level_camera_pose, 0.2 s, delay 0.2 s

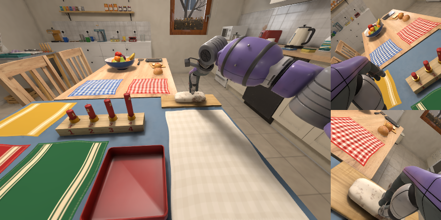R 135 248 524, 1 100 1, -7 -1 100, 1, tips 15 38 125, 21 53 126, 4 56 126, -12 58 122. L -431 46 202, 0 100 0, 5 0 -100, 96, tips 15 12 123, 21 -106 124, 4 -106 125, -13 -107 122. Base. Camera 333, 0 57 82, 100 0 0
R534562381501600501493499600001t500500500i500500500m500500500r500500500 L392512301500600500505500400096t500500500i500500500m500500500r500500500 B500500500

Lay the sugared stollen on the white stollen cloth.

R533562385501600501493499600053t500471499i500531500m500525500r500523500
